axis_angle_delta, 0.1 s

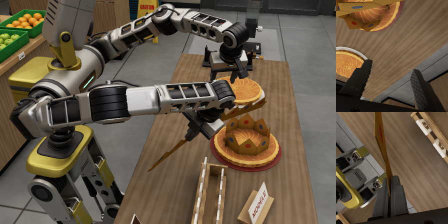R 459 -63 244, -40 21 -89, 79 -41 -45, 1. L 525 162 322, -15 36 -92, -93 -37 0, 60. Base. Camera 591 -869 892, -20 80 -57, 97 24 -1

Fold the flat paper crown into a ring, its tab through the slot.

right position: 1.0 -0.5 -1.8; rotation: -0.33 -0.69 0.65 9.3; gripper: 0.0
left position: 0.2 1.7 -1.6; rotation: 0.29 0.07 -0.95 9.4
base: 0.0 0.0 0.0
